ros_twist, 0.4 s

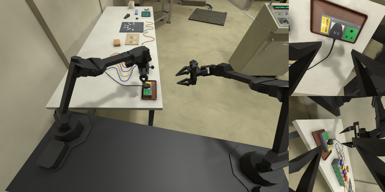R 450 -76 977, -25 92 -30, -5 29 95, 66. L 459 140 930, -1 3 -100, -99 -17 0, 66. Camera -133 15 1500, 61 12 -78, 20 -98 0

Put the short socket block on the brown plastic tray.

right_twist: {linear: {x: -0.001, y: -0.001, z: 0.001}, angular: {x: 0.00, y: 0.00, z: 0.00}}
right_gripper: {position: 0.066}
left_twist: {linear: {x: -0.027, y: 0.038, z: 0.100}, angular: {x: 0.01, y: 0.01, z: 0.00}}
left_gripper: {position: 0.066}
